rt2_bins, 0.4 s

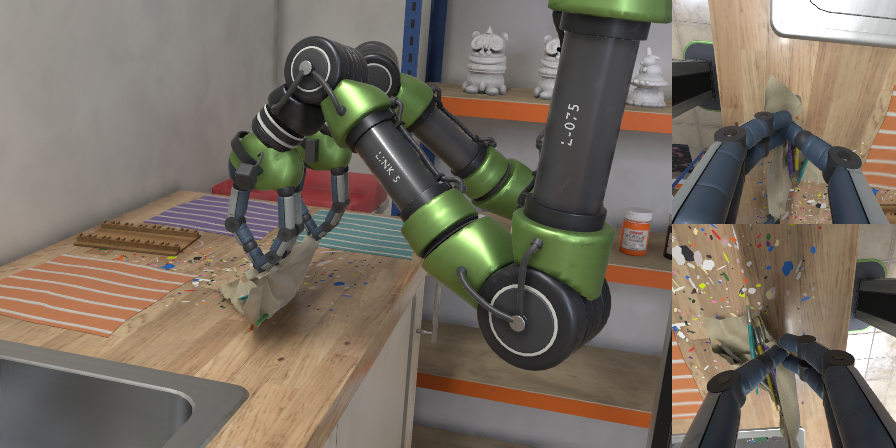R 429 -82 1024, -1 1 -100, -100 -1 1, 0, tips 0 -6 146, 12 4 148, -12 4 147. L 429 116 1036, 0 0 -100, 100 1 0, 0, tips 0 6 146, 12 -1 146, -12 -4 147. Base. Camera 86 950 1330, 28 -92 -27, -95 -30 5

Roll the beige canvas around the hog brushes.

0 135 128 142 128 128 128 255 128 128 128 128 128 128 128 128 128 134 128 136 128 128 128 255 128 128 128 128 128 128 128 128 128 128 128 128
